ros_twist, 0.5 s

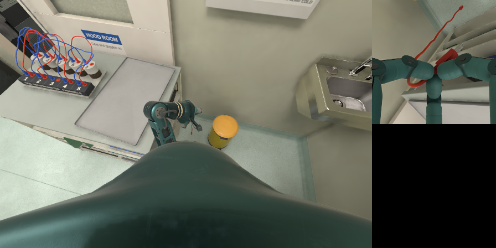R 436 -20 987, 38 -23 -89, -10 95 -29, 5, tips 0 -9 137, 12 7 134, -9 5 137. Base. Head 0 63. Camera 93 0 1563, 45 0 -89, 0 -100 0

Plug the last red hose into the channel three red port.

twist: {linear: {x: 0.022, y: 0.000, z: 0.241}, angular: {x: -0.12, y: -0.54, z: -0.33}}
gripper: {position: 0.000}
thumb: {thumb_x: 0.000, thumb_y: 0.000, thumb_z: 0.000}
index: {index_x: 0.000, index_y: 0.000, index_z: 0.000}
middle: {middle_x: 0.000, middle_y: 0.000, middle_z: 0.000}
cmd_vel: {linear: {x: 0.000, y: 0.000}, angular: {z: 0.000}}
head: {pan: 0.00, tilt: 0.00}
